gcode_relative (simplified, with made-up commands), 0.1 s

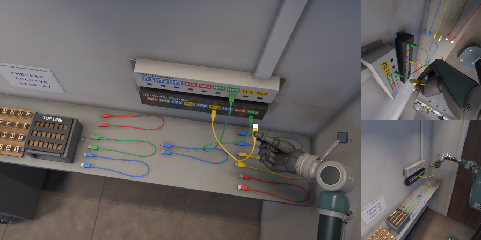R 588 -360 1202, 42 91 4, 15 -3 -99, 2, tips 14 34 124, 16 56 125, 7 45 63, -10 42 56, -22 42 51. Base. Camera 247 -204 2076, 38 6 -93, 16 -99 0

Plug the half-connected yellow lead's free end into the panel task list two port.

G91 G1 X16.6 Y-1.6 Z-4.1 A1.1 B1.8 C-1.3 S0.0
